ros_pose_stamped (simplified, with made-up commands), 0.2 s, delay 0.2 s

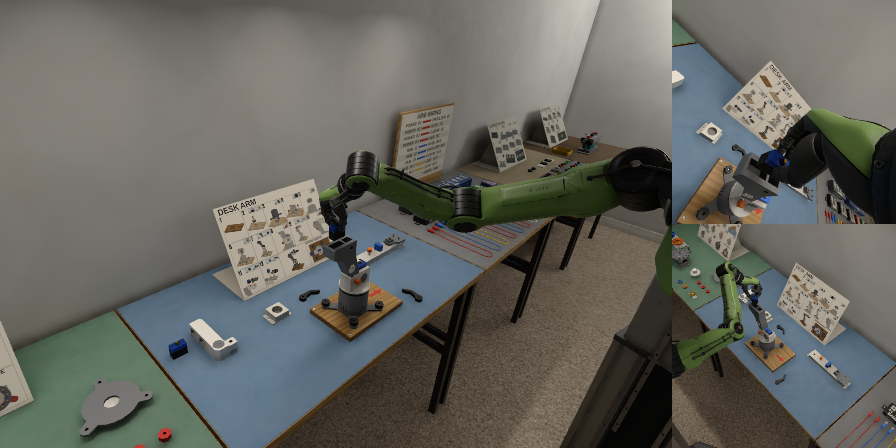R 450 -634 339, -27 -7 -96, 16 -99 3, 15, tips 15 31 125, 23 60 126, 6 61 125, -10 43 55. Base. Camera 964 142 826, -49 -74 -46, -85 52 6
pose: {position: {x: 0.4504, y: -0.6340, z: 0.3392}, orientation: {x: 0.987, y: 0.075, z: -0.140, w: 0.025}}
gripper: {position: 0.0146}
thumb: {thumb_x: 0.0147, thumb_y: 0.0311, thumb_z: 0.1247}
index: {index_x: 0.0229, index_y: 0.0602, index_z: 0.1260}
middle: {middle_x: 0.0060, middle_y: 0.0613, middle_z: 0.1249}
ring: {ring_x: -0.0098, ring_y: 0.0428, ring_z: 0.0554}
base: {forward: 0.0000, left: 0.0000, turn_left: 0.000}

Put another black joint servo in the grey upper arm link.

pose: {position: {x: 0.4496, y: -0.6337, z: 0.3241}, orientation: {x: 0.986, y: 0.075, z: -0.145, w: 0.027}}
gripper: {position: 0.0000}
thumb: {thumb_x: 0.0174, thumb_y: 0.0521, thumb_z: 0.1177}
index: {index_x: 0.0209, index_y: 0.0458, index_z: 0.1209}
middle: {middle_x: 0.0061, middle_y: 0.0535, middle_z: 0.1213}
ring: {ring_x: -0.0098, ring_y: 0.0420, ring_z: 0.0559}
